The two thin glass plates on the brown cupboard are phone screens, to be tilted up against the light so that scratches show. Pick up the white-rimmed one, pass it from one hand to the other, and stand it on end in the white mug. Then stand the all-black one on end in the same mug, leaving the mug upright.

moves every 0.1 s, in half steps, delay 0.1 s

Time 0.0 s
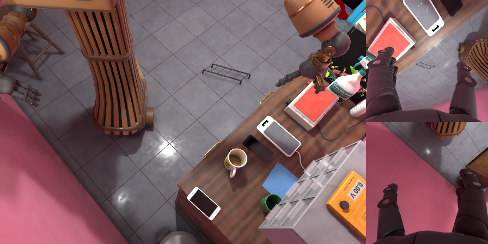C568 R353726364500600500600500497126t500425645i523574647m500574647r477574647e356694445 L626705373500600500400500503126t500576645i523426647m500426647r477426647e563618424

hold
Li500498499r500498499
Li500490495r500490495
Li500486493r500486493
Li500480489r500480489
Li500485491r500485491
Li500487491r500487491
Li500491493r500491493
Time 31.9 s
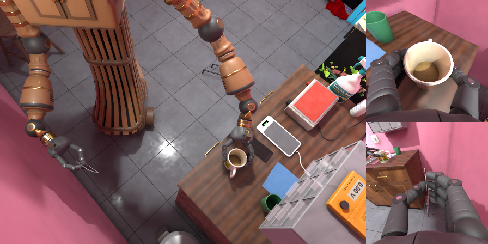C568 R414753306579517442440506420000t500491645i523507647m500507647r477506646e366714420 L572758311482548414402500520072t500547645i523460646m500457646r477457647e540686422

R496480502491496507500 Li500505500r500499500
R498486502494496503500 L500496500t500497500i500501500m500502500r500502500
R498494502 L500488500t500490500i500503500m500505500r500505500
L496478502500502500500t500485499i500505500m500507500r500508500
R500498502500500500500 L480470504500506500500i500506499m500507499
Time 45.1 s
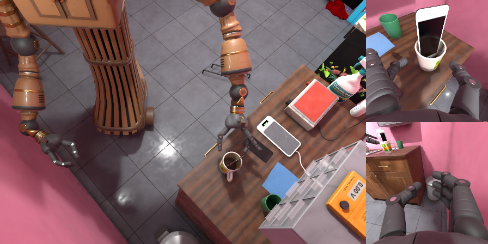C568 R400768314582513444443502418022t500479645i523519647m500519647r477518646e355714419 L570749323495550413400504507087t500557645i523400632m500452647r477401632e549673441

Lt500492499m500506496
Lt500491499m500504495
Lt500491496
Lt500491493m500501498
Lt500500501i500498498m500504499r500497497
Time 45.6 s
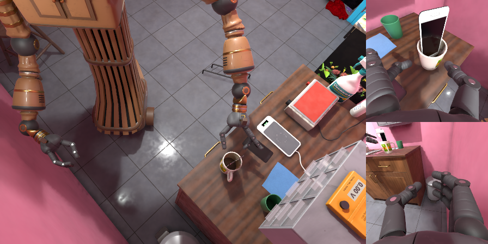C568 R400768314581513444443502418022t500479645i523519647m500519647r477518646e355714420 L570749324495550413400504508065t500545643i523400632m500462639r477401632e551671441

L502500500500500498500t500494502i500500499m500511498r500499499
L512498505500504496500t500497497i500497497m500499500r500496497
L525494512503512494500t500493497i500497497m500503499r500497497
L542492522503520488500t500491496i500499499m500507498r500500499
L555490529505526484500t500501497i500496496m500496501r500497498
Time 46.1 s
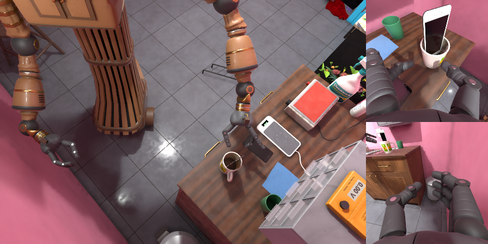C568 R400768314581513444443502418022t500479645i523519647m500519647r477518646e355714420 L574748325491551414401508515054t500538640i523402633m500467638r477400631e552669440

L563486536507530485500i500496496
L564482542507530485500i500496496
L560478544510532483500
L554474545510532483500
L546472543511532485500
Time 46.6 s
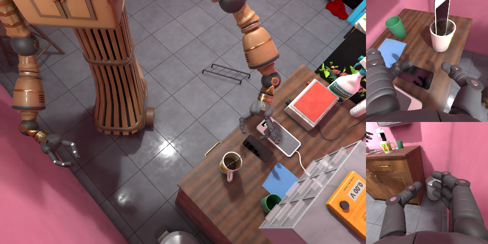C568 R400768314581513444443502418022t500479645i523519647m500519647r477518646e355714420 L590744337476560423412520543059t500539638i523404634m500462640r477398629e556663435

L537472536511532485500
L528474527510532483500
L520476520510532483500
L513480509510532483500
L508482501508530483500
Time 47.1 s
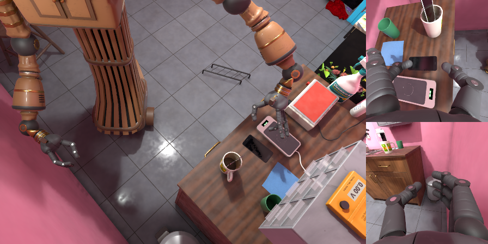C568 R400768314581513444443502418022t500479645i523519647m500519647r477518646e355714420 L599737345465571439433527569060t500540638i523404635m500462640r477398629e558658429

L504486496508530481500
L505488494508530479500
L505488490506530478500
L507490491508530481500
L507492493508530481500
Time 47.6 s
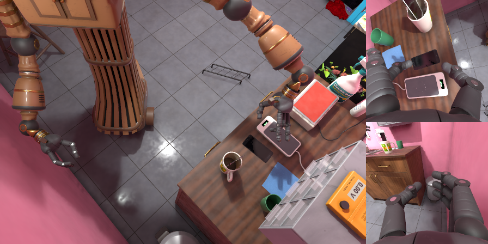C568 R400768314581513444443502418022t500479645i523519647m500519647r477518646e355714420 L600734344464581454461532586060t500540638i523404635m500462640r477398629e557658422

L507494493510530481500
L509494495512530479500
L506496497512530481500
L506498499512530481500
L506500499512530483500
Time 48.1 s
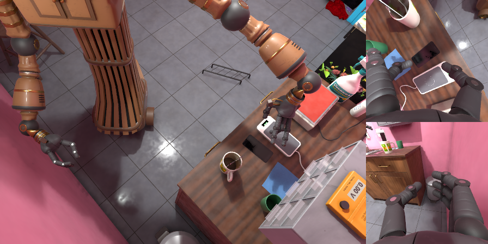C568 R400768314581513444443502418022t500479645i523519647m500519647r477518646e355714420 L602733343469591472493527596060t500540638i523404635m500462640r477398629e555660412

L504502498512530483500
L501502494512532483500
L499502492510532483500
L497504490510532483500
L497506486508532483500
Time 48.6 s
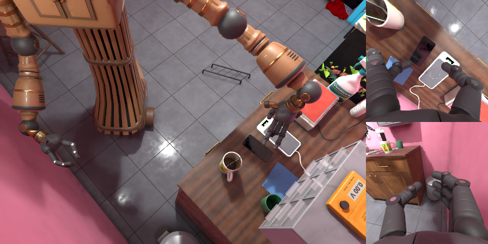C568 R400768314581513444443502418022t500479645i523519647m500519647r477518646e355714420 L603734342479597490525516595060t500540638i523404635m500462640r477398629e553661404

L496508480505532484500
L494510475503532484500
L493510471502532482500
L493508471502532482500
L492506473501530486500
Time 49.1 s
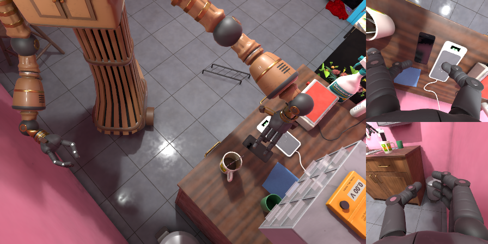C568 R400768314581513444443502418022t500479645i523519647m500519647r477518646e355714420 L602737336493600498555505583060t500540638i523404635m500462640r477398629e549665399

L494504479501522490500
L495502487501512492500
L499500494498506496500
L500500500
hold
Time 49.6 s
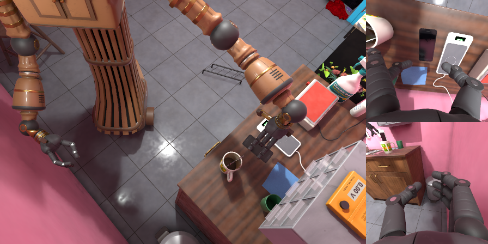C568 R400768314581513444443502418022t500479645i523519647m500519647r477518646e355714420 L601737332500600499567501574060t500540638i523404635m500462640r477398629e547667397

hold
L500500500
R500510500e500510500 L500508500e498508496
R500524500e500524500 L500524500e498524496
R500538500e500536500 L500538500e498538496
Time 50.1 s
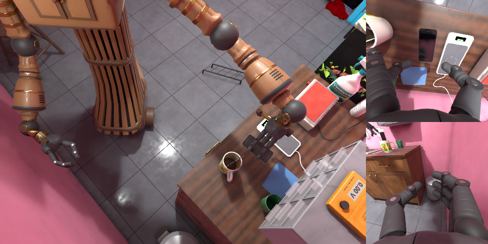C568 R400770314581513444443502418022t500479645i523519647m500519647r477518646e355715419 L601739332500600499567501574060t500540638i523404635m500462640r477398629e547668397

R500548500e500540496 L500548500e497542494
R500550500e499540494 L500550500e497542494
R500544500e500540498 L500544500e498542498
R500540500e500542500 L500540500e500540500
R500538500e500542502 L500538502e500540500
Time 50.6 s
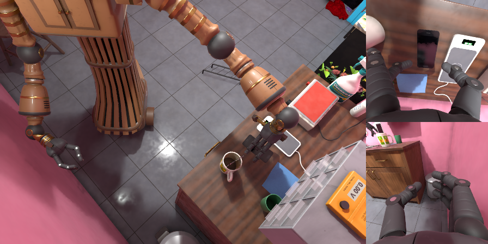C568 R400782314581513444443502418022t500479645i523519647m500519647r477518646e355725418 L602752331500600499567501574060t500540638i523404635m500462640r477398629e546679396

R500538500e500542502 L500538502e500540500
R500538500e500542502 L500538500e500540500
R500534500e499542506 L500534500e502540502
R500522500e499536510 L500520500e504532504
L500506502
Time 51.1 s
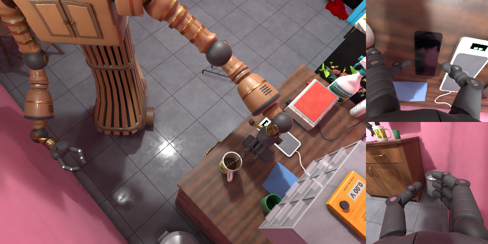C568 R400793314581513444443502418022t500479645i523519647m500519647r477518646e355737419 L602762331500600499567501574060t500540638i523404635m500462640r477398629e546690396

hold
hold
hold
hold
L500508500
L500516500
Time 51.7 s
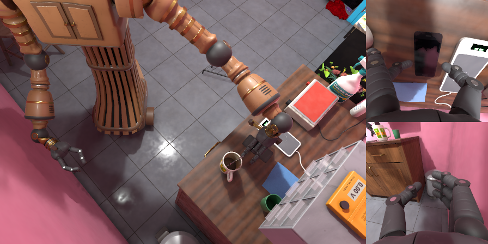C568 R400793314581513444443502418022t500479645i523519647m500519647r477518646e355739419 L602762332500600499567501574060t500540638i523404635m500462640r477398629e547692397

L498526500
L498534500
L498534500
L500526500
L500520500
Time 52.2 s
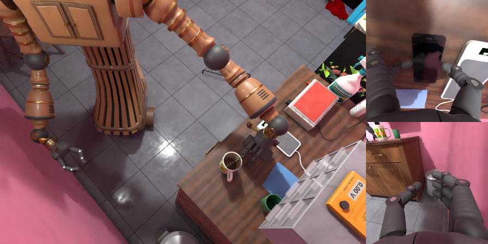C568 R400793314581513444443502418022t500479645i523519647m500519647r477518646e355739419 L601770331500600499567501574060t500540638i523404635m500462640r477398629e544693394

L500514500
L500510500
R500500500 L500512500
hold
Lm500499500
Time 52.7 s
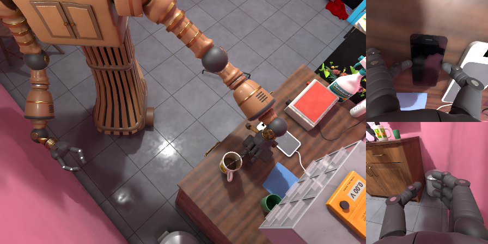C568 R399793314581513444443502418022t500479645i523519647m500519647r477518646e355739419 L601772331500600499567500574060t500540637i523404635m500462639r477398629e543693391

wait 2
Lt500497496i500494494m500504495
Lt500498499i500494495m500504499r500501501
L500510500500500502500t500497500i500497498m500505500r500505505
Lt500497500i500501500m500504501r500506505
Li500503503r500506505
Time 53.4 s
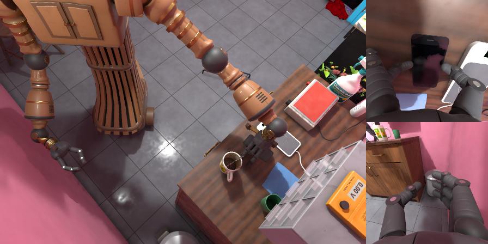C568 R400793314581513444443502418022t500479645i523519647m500519647r477518646e355739419 L602772332500600500567500574056t500538635i523401632m500464637r477399630e543693390

Li500504503r500505504
Li500506505m500503499r500506504
hold
Li500503502
L498506500t500497499i500499499r500503502
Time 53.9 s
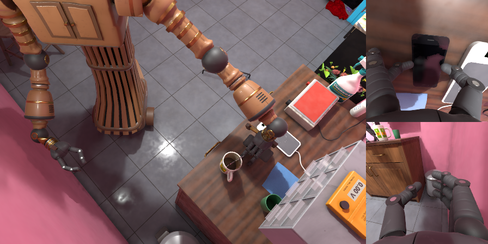C568 R400793314581513444443502418022t500479645i523519647m500519647r477518646e355739419 L602772331500600499567500574054t500537634i523407637m500465637r477408637e543693390

L498502500
L498498502m500503499
L500492502r500502501
L500482500m500503499
L500472500
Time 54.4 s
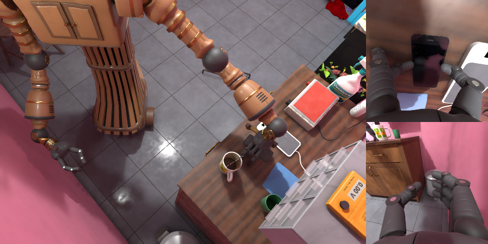C568 R400793314581513444443502418022t500479645i523519647m500519647r477518646e355739419 L601772331500600499567501574053t500537634i523409639m500466636r477411639e543693392

L500466502
L500466502
L500472500
L500484500
hold
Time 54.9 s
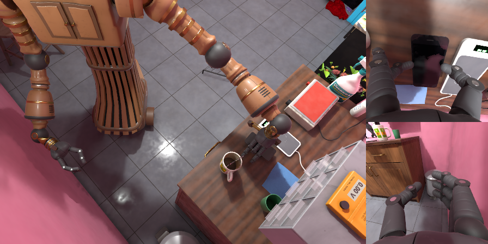C568 R400793314581513444443502418022t500479645i523519647m500519647r477518646e355739419 L601765331500600499567501574054t500537634i523409639m500465636r477412640e546692396

L500498500
hold
hold
L502486504505510494500
L503474508509518487500
L507466515514524483500
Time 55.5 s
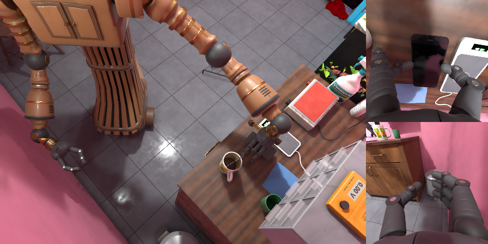C568 R400793314581513444443502418022t500479645i523519647m500519647r477518646e355739419 L602762332501600501569499572054t500537634i523409639m500465636r477412640e546692397

L507462515516528481500
L503460512518528482500
L501462512518526480500
L499462512518526480500
L497462512518526480500
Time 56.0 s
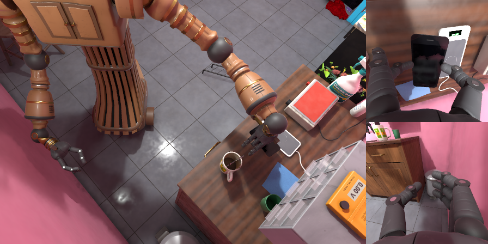C568 R400793314581513444443502418022t500479645i523519647m500519647r477518646e355739419 L603752335521597513582476552054t500537634i523409639m500465636r477412640e549693402

L497462512518526480500
L495464510518526480500
L493466509518526480500
L491470509518524478500
L491472507518524478500
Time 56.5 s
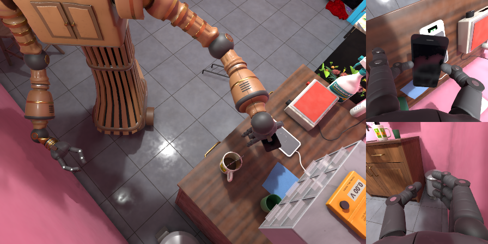C568 R400793314581513444443502418022t500479645i523519647m500519647r477518646e355739419 L602742338543588521585453524054t500537634i523409639m500465636r477412640e550693408

L489474505518524478500
L489476505518524476500
L489478507518524476500
L489482507518522476500
L489484507518522476500
